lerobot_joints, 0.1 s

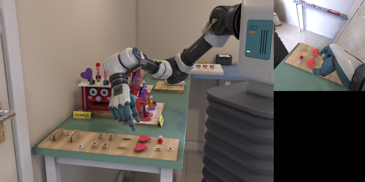R joints 2 49 122 87 -82 -12, 352 -235 71, -31 26 -91, 65 76 0, 38, tips 15 11 125, 15 82 126, 6 44 74, -10 41 66, -22 39 59. Torso joints 360. Base. Camera 791 572 434, -47 -84 -27, -88 48 0
{"j1.pos": 2.0, "j2.pos": 49.5, "j3.pos": 122.1, "j4.pos": 87.1, "j5.pos": -82.2, "j6.pos": -11.9, "grip.pos": 39, "thumb_x.pos": 15.3, "thumb_y.pos": 10.7, "thumb_z.pos": 124.7, "index_x.pos": 15.5, "index_y.pos": 82.4, "index_z.pos": 125.6, "middle_x.pos": 6.3, "middle_y.pos": 44.0, "middle_z.pos": 74.4, "ring_x.pos": -9.6, "ring_y.pos": 40.5, "ring_z.pos": 66.2, "little_x.pos": -21.7, "little_y.pos": 39.3, "little_z.pos": 59.2, "t1.pos": 360.0, "forward.pos": 0.0, "left.pos": 0.0, "turn_left.pos": 0.0}

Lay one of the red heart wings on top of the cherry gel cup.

{"j1.pos": 0.3, "j2.pos": 47.8, "j3.pos": 122.3, "j4.pos": 85.1, "j5.pos": -82.0, "j6.pos": -12.9, "grip.pos": 27, "thumb_x.pos": 15.3, "thumb_y.pos": 20.7, "thumb_z.pos": 123.7, "index_x.pos": 15.4, "index_y.pos": 74.4, "index_z.pos": 124.6, "middle_x.pos": 6.3, "middle_y.pos": 44.0, "middle_z.pos": 72.4, "ring_x.pos": -9.6, "ring_y.pos": 40.5, "ring_z.pos": 64.2, "little_x.pos": -21.4, "little_y.pos": 39.3, "little_z.pos": 58.7, "t1.pos": 360.0, "forward.pos": -0.1, "left.pos": -0.2, "turn_left.pos": 0.0}
